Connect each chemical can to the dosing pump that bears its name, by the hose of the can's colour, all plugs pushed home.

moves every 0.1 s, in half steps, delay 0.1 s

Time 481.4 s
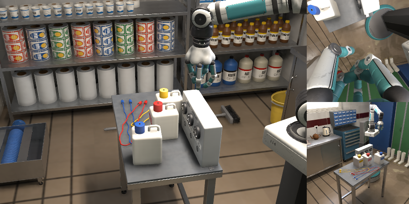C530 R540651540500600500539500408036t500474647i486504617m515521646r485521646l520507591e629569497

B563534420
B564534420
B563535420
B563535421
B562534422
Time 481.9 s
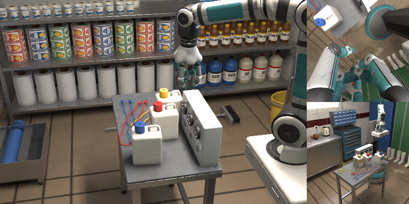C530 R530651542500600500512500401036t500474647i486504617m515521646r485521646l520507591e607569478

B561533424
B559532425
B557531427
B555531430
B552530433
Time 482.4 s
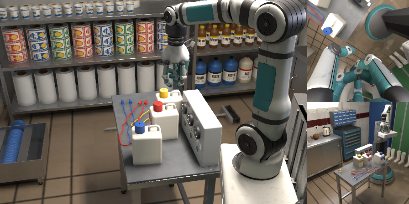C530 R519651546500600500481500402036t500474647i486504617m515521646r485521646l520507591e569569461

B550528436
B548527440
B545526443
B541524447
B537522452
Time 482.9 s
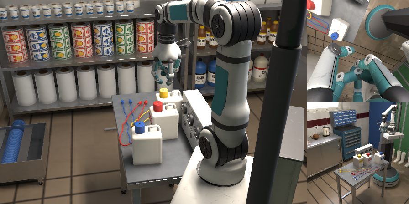C530 R512651551500600500461500408036t500474647i486504617m515521646r485521646l520507591e547569458

B534520456
B530518461
B526516466
B522514471
B519511476
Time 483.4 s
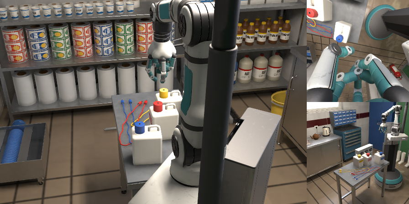C530 R508651556500600500446500416036t500474647i486504617m515521646r485521646l520507591e526569458

B515509481
B510506486
B506504492
hold
hold
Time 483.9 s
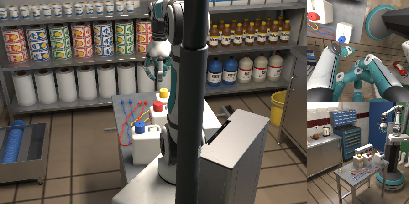C530 R507651558500600500441500419036t500474647i486504617m515521646r485521646l520507591e520569459

hold
hold
hold
hold
B501501499
B503503495
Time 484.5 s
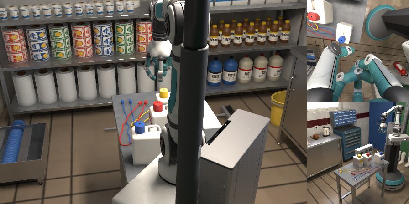C530 R507651558500600500441500419036t500474647i486504617m515521646r485521646l520507591e520569459

B506507491
B509511487
B512514482
B515516478
B518519474
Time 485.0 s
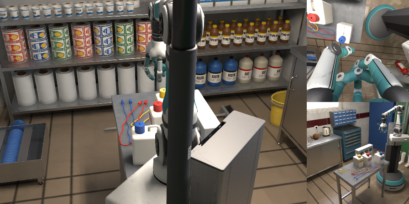C530 R507651558500600500438500421036t500474647i486504617m515521646r485521646l520507591e515569458

B520522470
B523525465
B526528462
B529531458
B531533455
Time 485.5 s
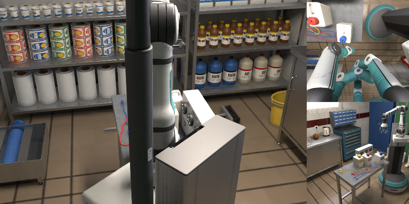C530 R503651557500600500428500430036t500474647i486504617m515521646r485521646l520507591e495569457

B533536451
B535538448
B538540444
B541542442
B542544439
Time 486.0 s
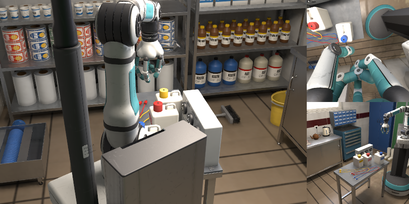C530 R497651556500600500417500444036t500474647i486504617m515521646r485521646l520507591e475569459

B544545437
B546547434
B547549432
B548550430
B550551429
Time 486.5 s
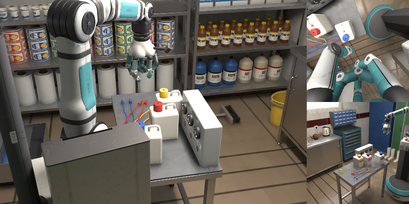C530 R490651558500600500406500465036t500474647i486504617m515521646r485521646l520507591e445569469

B552552427
B552552426
B552553425
B553553424
B554554424
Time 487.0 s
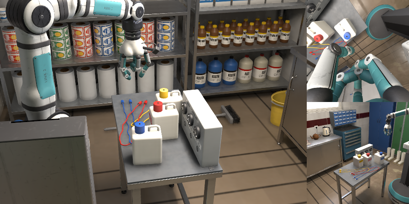C530 R481651562500600500400500495036t500474647i486504617m515521646r485521646l520507591e409569493

B554554424
B553554424
B553554424
B553553424
B552553425
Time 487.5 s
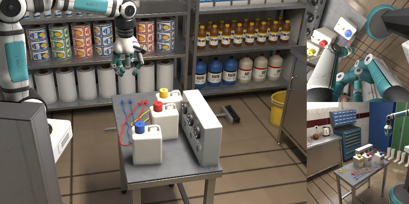C530 R474651568500600500403500524036t500474647i486504617m515521646r485521646l520507591e386569523

B551552427
B550551428
B549550430
B548549431
B547548433
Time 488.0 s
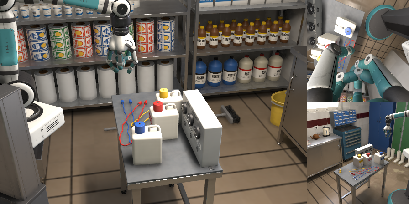C530 R470651576500600500413500549036t500474647i486504617m515521646r485521646l520507591e373569556

B545546435
B543545438
B541543441
B539541444
B536538447
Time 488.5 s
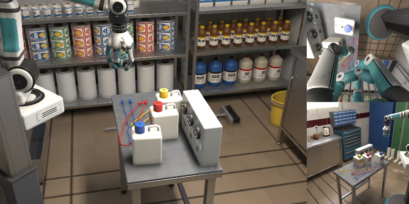C530 R468651583500600500425500567036t500474647i486504617m515521646r485521646l520507591e369569580

B534536450
B532534453
B530532456
B527529460
B524526464
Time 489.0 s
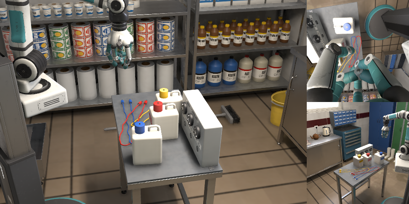C530 R468651588500600500439500579036t500474647i486504617m515521646r485521646l520507591e370569604

B521523468
B518521472
B516518476
B513515481
B510511485
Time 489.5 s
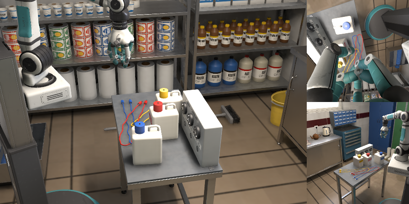C530 R468651592500600500449500586036t500474647i486504617m515521646r485521646l520507591e373569621

B507508489
B504505493
hold
hold
hold
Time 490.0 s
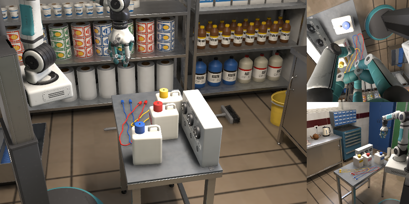C530 R469651593500600500452500588036t500474647i486504617m515521646r485521646l520507591e374569624

hold
hold
R501502501
R511518506501502501500
R525536515501504504500
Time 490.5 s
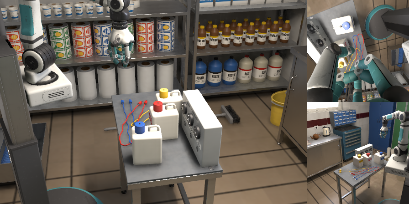C530 R469652593500600500452500588036t500474647i486504617m515521646r485521646l520507591e375569623

R543554528501506507500
R558564539501508507500
R566570545501508507500
R568574546500510503500
R566574547499512501500
